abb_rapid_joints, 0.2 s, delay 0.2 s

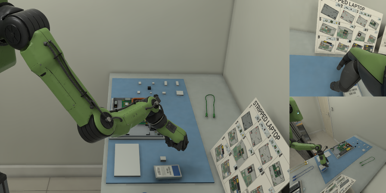R joints -3 38 81 -66 101, 427 -526 87, 27 1 -96, 1 -100 -1, 24, tips 15 20 125, 15 74 126, 7 43 74, -10 40 66. Torso joints 868. Base. Camera -706 -886 978, 79 35 -49, 42 -91 4
MoveAbsJ [-2.6,37.9,81.0,-66.3,100.8], vmax, fine, tool0;
g_MoveTo 24.3;
Set_thumb [14.9,19.5,124.6];
Set_index [14.8,74.3,125.5];
Set_middle [6.7,43.4,73.6];
Set_ring [-9.9,39.9,65.8];
Set_torso [868.1];
Set_base [0.0,0.0,0.0];

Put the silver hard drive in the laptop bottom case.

MoveAbsJ [5.3,35.5,70.5,-80.1,112.5], vmax, fine, tool0;
g_MoveTo 37.7;
Set_thumb [14.9,10.0,124.6];
Set_index [14.8,83.3,125.4];
Set_middle [6.6,43.4,73.7];
Set_ring [-9.5,40.6,65.1];
